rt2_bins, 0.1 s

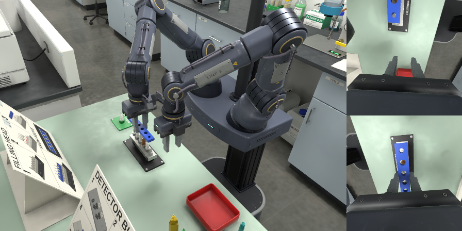R 486 28 125, 0 0 -100, 100 4 0, 25. L 449 189 149, 0 0 -100, -100 -4 0, 35. Base. Camera 803 745 778, -43 -67 -61, -85 52 2

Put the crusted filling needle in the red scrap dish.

0 129 113 133 128 128 128 254 130 121 128 128 128 128 175 128 128 128
